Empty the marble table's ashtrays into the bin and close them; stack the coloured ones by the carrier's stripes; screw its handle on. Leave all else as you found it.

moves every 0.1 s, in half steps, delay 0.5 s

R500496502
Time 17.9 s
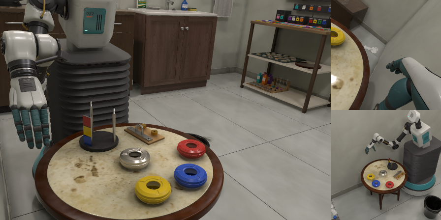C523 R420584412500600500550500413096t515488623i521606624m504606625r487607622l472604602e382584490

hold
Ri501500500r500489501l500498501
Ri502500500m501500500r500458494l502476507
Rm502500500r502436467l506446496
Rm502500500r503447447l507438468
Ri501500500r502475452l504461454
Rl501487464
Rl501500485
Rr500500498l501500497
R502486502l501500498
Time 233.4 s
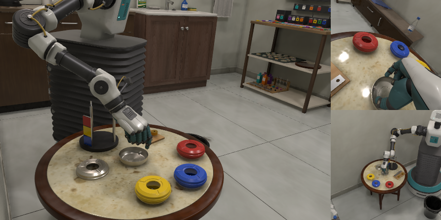C523 R479616461509598519586502449034t515513624i515581626m506544574r490541566l478540559e386532491

Rt500505499i501492498m500500499r500500498l501500499
Rt500501500i500497500m499500500r500499500l501500500
Rt501506499i501493499m500500499r500500499l501500499
Rt501510497i501491497m500500497r500500497l500500497
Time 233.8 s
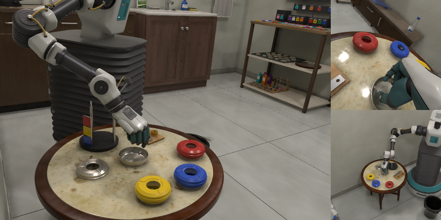C523 R479616461509598519586502449013t515526624i515565626m506544574r490541566l478540559e386532491

Rt500500501i500503500m500500501r500500501l500500501
Rm500500501r500500501
Rt499495502l500500502
hold
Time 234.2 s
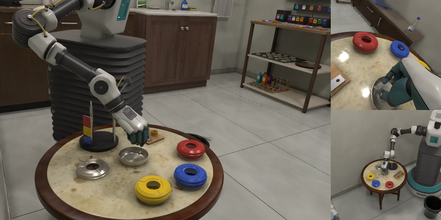C523 R479616461509598519586502449003t515532624i516557625m506544574r490540565l479540559e386532491

hold
hold
hold
hold
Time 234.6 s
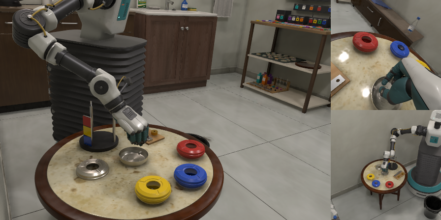C523 R479616461509598519586502449001t515535624i516557624m506544574r490540566l479539559e385532491

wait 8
R498498502
R498500502
R498502502
R498502504
R498502502
R498502502
R498502502
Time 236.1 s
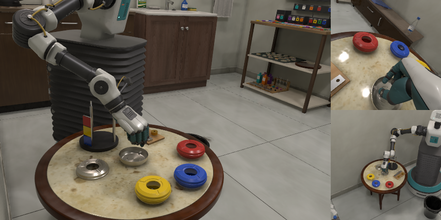C523 R479616461509598519586502449004t515533624i516560625m506544574r490540566l479540559e385533491

R498502504
R498502502
R498502502
R500502502
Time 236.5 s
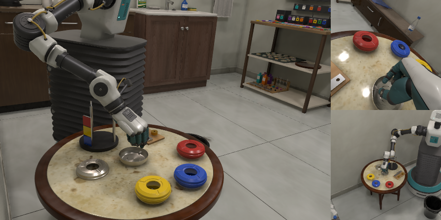C523 R479618461509598519586502449004t515533624i516560625m506544574r490540566l479540559e385536493

R500502502
R498502502
R498502502
R498500502
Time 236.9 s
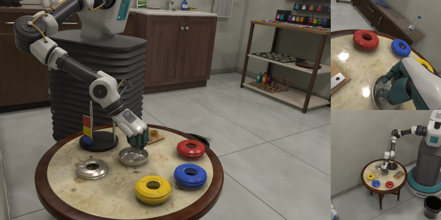C523 R478619462509598519586502449004t515533624i516560625m506544574r490540566l479540559e385538494

hold
hold
R500502506502488496500
R502510508502480492500
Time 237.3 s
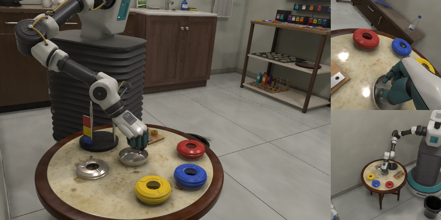C523 R479620462509598519586502449004t515533624i516560625m506544574r490540566l479540559e385540495

R502514506502482492500
R500514504500490496500
R500510504
R500508502500498500500
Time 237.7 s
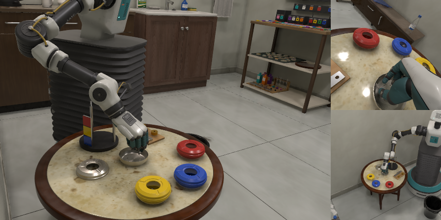C523 R478621461509598519586502449004t515533624i516560625m506544574r490540566l479540559e385541496

R500504502
hold
Ri499501501
hold
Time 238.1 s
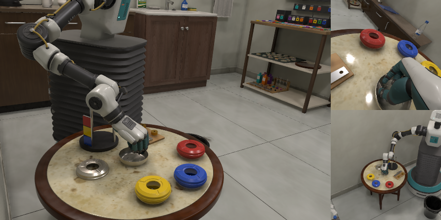C523 R479624462511597521591499460004t515533624i516560625m506544574r490540566l479540559e387544497

hold
R498498504t500505500i501495500
hold
R498498504i501494500
Rt500505500i501494500
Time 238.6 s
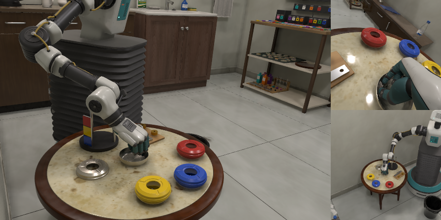C523 R479626462511597522592499460003t515533624i516560625m506544574r490540566l479540559e388546498

Ri500495500
Rt500505500i501494499
Rt500507500i501493498
Rt500508499
Rt500508499
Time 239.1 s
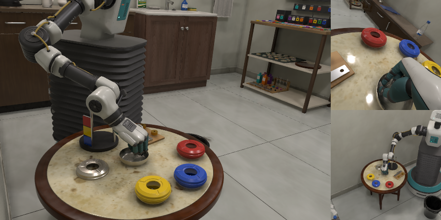C523 R479626463511597522592498460000t515537624i516555626m506544574r490540566l479540559e387546498

Rt500507497i500496498
Rt501513495i502490496m500500498r500500498l500500498
R500498502t502520493i503483493m500500497r500500497
R502494502m500500497l501500497
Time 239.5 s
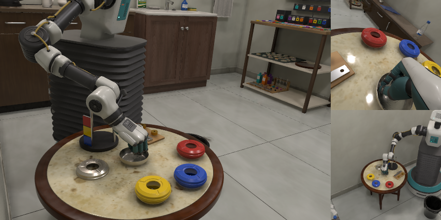C523 R479626463511597521592499460000t515539626i517551626m506544574r490540566l479540559e387546498

R502490502m500500497r500500497
R502488504m500500497r500500497l501501498
R500488504t502515495i502488495m500500497l500500498
R500488506t503514496i502490496m500500497r500500497l500500498
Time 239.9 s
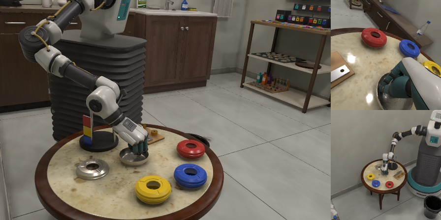C523 R479626463511597522592499460000t515541625i517550625m506544574r490540565l479540559e387546498

R500488506t503516495i502488495m500500497l500500498
R500488506t503517494i502486494m500500497r499500497l500501498
R498488504t502518494i502484494m500500497r499501498l500501498
Rt502509496i501493497m500501498
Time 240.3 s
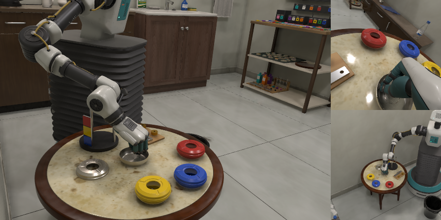C523 R480625463511597522592499460000t513541626i517549625m506544570r491540562l479540556e387545497

Ri501492497m500501500r500502500l501500500
Rt502505498i500496499m500500502r500501501l500500501
Rm500499504r500500503l500499502
R500496502t502506498l500499502
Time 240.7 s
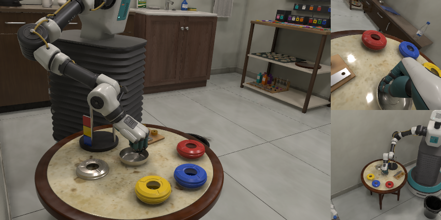C523 R480623464511597521592499460000t513542626i517551625m506544566r490540559l479540553e387544496

R500492502t502505498i501496499
R498486502m500500502r500500501l501500502
R496484498r500500501
R494486492
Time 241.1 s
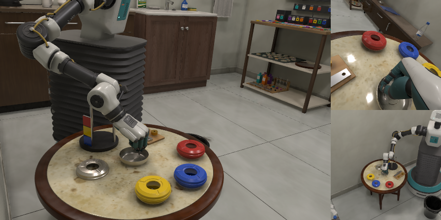C523 R480623464511597522592499460000t513541625i517551625m506545565r490541558l479541552e387543496

R494490490
R494492490m500500499
R494494496l500500499
R496494500
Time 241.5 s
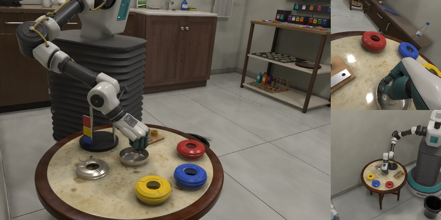C523 R480622464511597522592499460000t514541625i517551626m506543568r490541561l478540555e386541495

Rt501505498i501497499
hold
Ri501498499
Rt501503499i500501500m500500501r500500501l500500501
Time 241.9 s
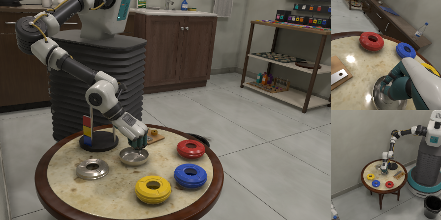C523 R479620461511597522592499460000t514540625i517551626m506544569r490541561l479540556e387538493

Rt501503499i500502500m500500503r500500502l500499502
Rt501503499r500500503l501499503
Rm500500503
Rm500500502
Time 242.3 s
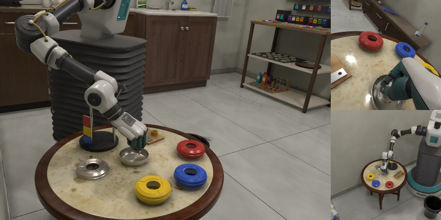C523 R478620461511597522592499460000t514540625i518550625m506544569r490541561l479540555e387537493

hold
hold
hold
hold
hold
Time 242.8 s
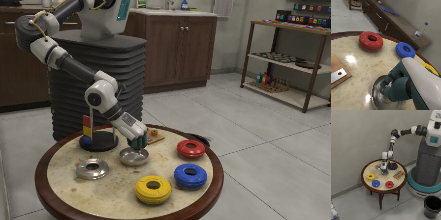C523 R479620461511597522592499460000t514538625i518549625m506543572r490541564l479539558e387537493

hold
hold
hold
hold
hold
hold
hold
hold
hold
hold
hold
hold
hold
hold
hold
hold
hold
hold
hold
hold
hold
hold
hold
hold
hold
Ri500503500
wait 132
R500494504486496508500
R500492506472490516500
R500490506462486520500
R500490504460486522500
R500492506460486522500
R502490506460486522500
R500492504460486524500
R500492504460484524500
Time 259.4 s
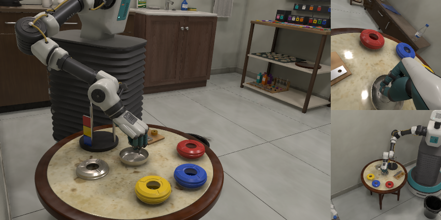C523 R478620461505599513593500464000t514538625i518549625m506543573r490541564l479539558e386539494

R500494504460484524500
R500494506460486522500
R500496506462488520500
R498496504468488518500
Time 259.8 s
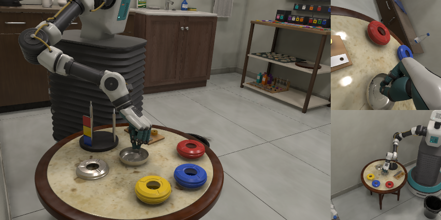C523 R478619461491599488596505471000t514538625i518549625m506543573r490541564l479539558e386550501

R498496502482492512500
hold
R500496500498500500500
hold
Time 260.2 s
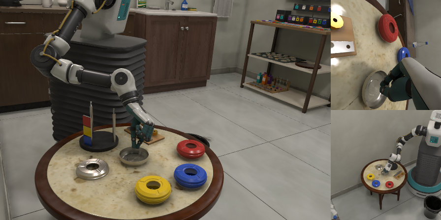C523 R478618460477587456597516480000t514538625i518549625m506543573r490541564l479539558e391565513

R500496502
hold
hold
hold
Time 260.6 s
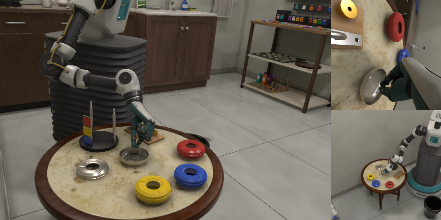C523 R477617460472577443596522482000t514538625i518549625m506543573r490541564l479539558e394571521

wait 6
R496496496508490498500t500501499i500505501
R492496490516480496500t500487501i499519504r500499501l500500501
R488494486522474494500t500469501i497536503m500500501
R488494486524474494500t500462499i497543500r500500502l500500501
R488494486524474494500t501472498m500500501r500500501
R490494486524472494500i499518497m500500501
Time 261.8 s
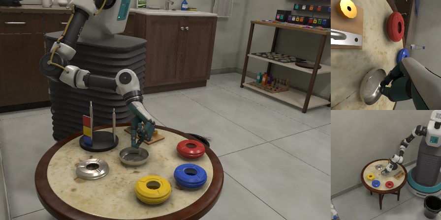C523 R477617460473577443596521483000t514538625i518549625m506543573r490541564l479539558e394571521

R490494488524472496500
R490494488522472498500t500499500i500506498
R492496490520470498500i500505498
R494496490520470500500t500501500i500504498
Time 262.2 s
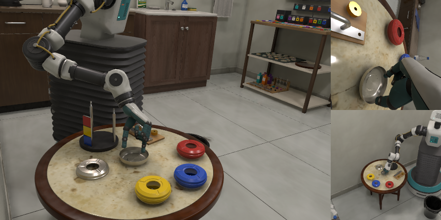C523 R476617457484585450598519501032t514513626i516578629m506543573r490540565l479539559e386556506

R496496494518470502500i499504498
R496496500516468504500t500501500i499504498
R498498504514466506500i500503498
R498498504514464506500i500504498
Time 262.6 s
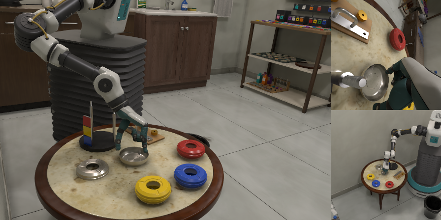C523 R474618454496593464595514526053t515499624i515592628m506543574r490540566l479539559e386535492

R500498504514464506500i500504498
R500498500514466506500i500504498
R500498500514466506500i500504498
R498498500512466506500i500504498
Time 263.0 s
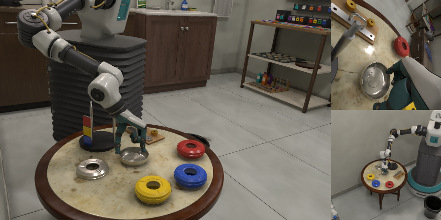C523 R474618453501597475587512548052t515501624i515591627m506543574r490540566l479539559e391532488

R498498502512466508500i500504498
R498500502512468508500i500504498
R500500502512470506500i500504498
R498498502510474506500i500504498
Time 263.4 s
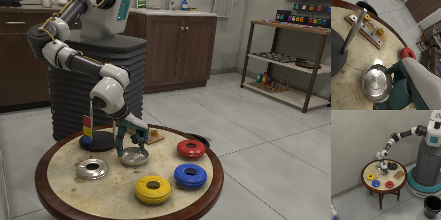C523 R474618453502599485572509569051t515501624i515591628m506543574r490540566l479539559e398542490

R498496502506484504500i500504498
Ri500504498
Ri500504498
Ri500505498
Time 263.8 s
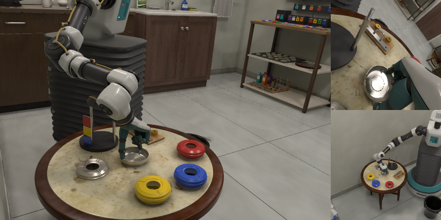C523 R474619453501600495553504585051t515501624i515591628m506543574r490540566l479539559e412551492

Ri500505498
Ri500505498
Ri500504498
Ri500504498
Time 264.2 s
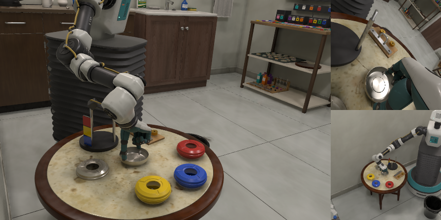C523 R474619454499600499544501590051t515501624i515590628m506543574r490540566l479539559e421553493

Ri500504498
Ri500504498
Ri500504498
Ri500504498
Ri500504498
Ri500504498
Ri500504498
Ri500505498
Ri500505498
Ri500505498
Ri499504498
Ri499504498
Ri500504498
Ri500504498
Ri500504498
Ri500504498
Ri500504498
Ri500504498
Ri500505498
Ri500505498
Ri500505498
Ri500504498
Ri500504498
Ri500504498
Ri500504498
Ri500504498
Ri500504498
Ri500504498
Ri500504498
Ri500505498
Ri500505498
Ri500505498
Ri500504498
Ri500504498
Ri500504498
Ri500504498
Ri500504498
Ri500504498
Ri500504498
Ri500504498
Ri500505498
Ri500505498
Ri500505498
Ri499504498
Ri499504498
Ri500504498
Ri500504498
Ri500504498
Ri500504498
Ri500504498
Ri500504498
Ri500505498
Ri500505498
Ri500505498
Ri500504498
Ri500504498
Ri500504498
Ri500504498
Ri500504498
Ri500504498
Ri500504498
Ri500504498
Ri500505498
Ri500505498
Ri500505498
Ri500504498
Ri500504498
Ri500504498
Ri500504498
Ri500504498
Ri500504498
Ri500504498
Ri500505498
Ri500505498
Ri500505498
Ri499504498
Ri499504498
Ri500504498
Ri500504498
Ri500504498
Ri500504498
Ri500504498
Ri500504498
Ri500504498
Ri500505498
Ri500505498
Ri500505498
Ri500504498
Ri500504498
Ri500504498
Ri500504498
Ri500507498
R500510504i500507498
R500524506
R500526506i500505498
R500516504i500505498
R500506502
Rt501506501i500506499
R498498504t501511501i500501500m500500498r500500498l500500499
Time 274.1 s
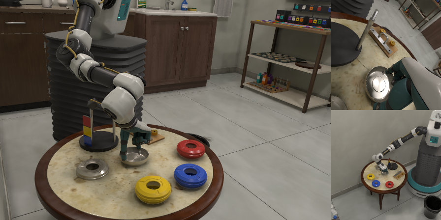C523 R474620453499600498545502590052t515501624i515592627m506543574r490540566l479539559e422553493

Rt500499500i500503498m500501500r499500500l500500501
Rt500495500i500501499m500500501r500500501
R498496502t500495500i500495499m500500501r500500501l500500501
R496496500t500499500
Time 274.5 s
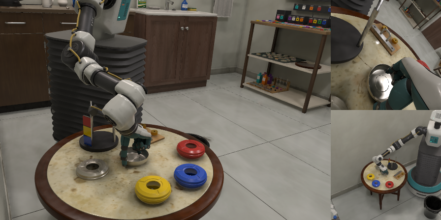C523 R474625454499600499545502589052t514501624i515593627m506543574r490540566l479539559e425555495

R496494498t500499500
R496494498t500499500i500497499
R498496498t500507500i500498500m500500499r500500499l501500499
R498496500t500503500m499500500r500500499
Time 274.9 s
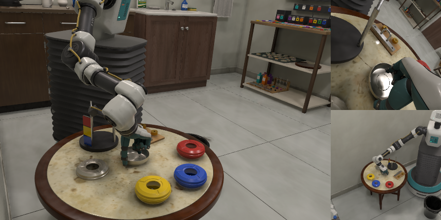C523 R474625454499600499545502590051t515503625i515594627m506544574r490540566l479539560e425555495

R498494500t500504500i500497500m499500500r499500500
R496494500i500499500m500500501r500500501
Rt500508500i500492500m501500498r500500499l500500499
R498496500t500501500i500499500m501500500r501500500l500500501
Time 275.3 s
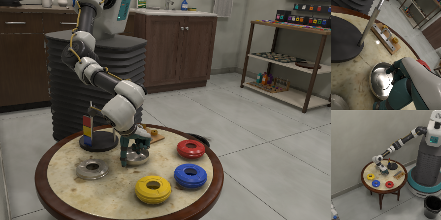C523 R474625453499600498545502589050t515501625i515590626m506544574r490540566l478539560e425555494

Rt500508500i500492500m500500498r500500498l500500499
Rt500498500i500503500m500500501r500500501l500500501
hold
R498494504t500495500i500506500
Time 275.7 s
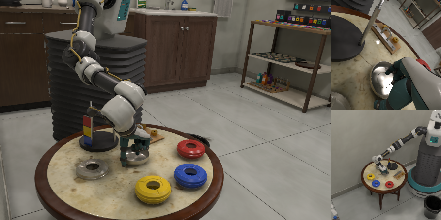C523 R474625452499600498545502589045t515506625i515587626m506544574r490540566l479539559e426554494

R498480504502502500500
R498466504504508498500
R496460502508516492500
R496466500512524490500
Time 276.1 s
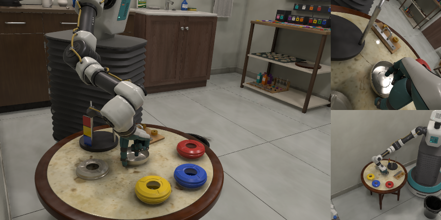C523 R474625452499600498545502590036t515511625i515582626m506544573r490540565l479539559e426554494

R496472498514528488500
R498476500512526490500
R498484502508516494500
hold
